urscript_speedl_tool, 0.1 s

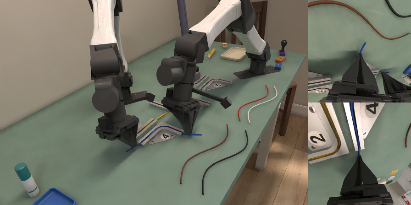R -96 467 527, 9 96 -27, 81 -23 -54, 2. L 71 467 568, -18 96 -22, -60 -29 -74, 1. Camera 491, -4 53 85, 100 8 0

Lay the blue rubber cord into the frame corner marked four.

speedl(in_tool([0.014, 0.006, 0.003, 0.00, 0.00, 0.00]), a=5) # right
rq_move(255) # right
speedl(in_tool([-0.001, 0.003, 0.000, 0.00, 0.00, 0.00]), a=5) # left
rq_move(255) # left
